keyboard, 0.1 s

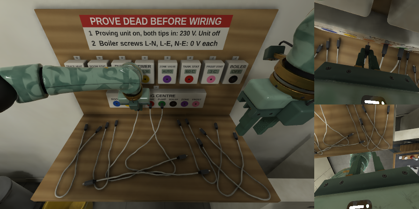R 205 226 194, -2 99 14, 100 1 8, 32. L -82 377 443, 1 91 41, 100 -1 0, 12. Base. Head 0 39. Camera 592, 0 63 78, 100 0 0

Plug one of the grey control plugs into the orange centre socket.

L> w5 x12
